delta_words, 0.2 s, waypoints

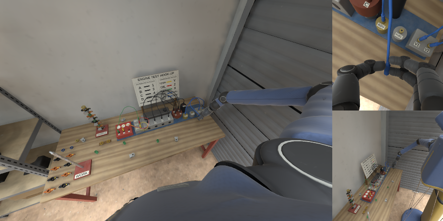R 339 880 682, -21 94 27, 72 -4 70, 5, tips 0 -15 157, 15 11 159, -15 14 160. Base. Camera 1012, 0 75 66, 100 1 0

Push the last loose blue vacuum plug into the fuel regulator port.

R up 14 away 5 tipaway 3 cw 3 tipleft 3 close 5t500514492i500488494m500488493 B500500499
